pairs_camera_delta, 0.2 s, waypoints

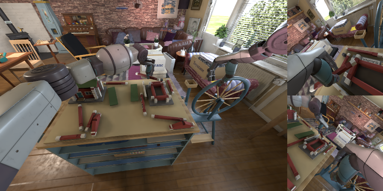R 369 -78 506, 0 74 67, -28 -64 71, 30, tips 21 33 153, 29 83 154, 5 83 154. L 47 -164 821, -1 73 68, -49 59 -64, 15, tips 21 -40 153, 29 -75 155, 5 -75 154. Base. Head -6 42. Camera 1414, 0 -74 -67

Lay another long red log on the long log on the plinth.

R: position x=+0 y=+0 z=+0 rotation rx=+0.0 ry=+0.1 rz=+0.0 thumb thumb_x=+0 thumb_y=-1 thumb_z=+0 index index_x=+0 index_y=-1 index_z=+0 middle middle_x=+0 middle_y=+0 middle_z=+0 | L: position x=+11 y=+17 z=-36 rotation rx=-0.5 ry=+12.9 rz=+11.0 grip=-14 thumb thumb_x=+2 thumb_y=-17 thumb_z=-5 index index_x=+0 index_y=+11 index_z=-4 middle middle_x=+0 middle_y=+5 middle_z=-2 | base forward=+0 left=+0 turn_left=+0.0
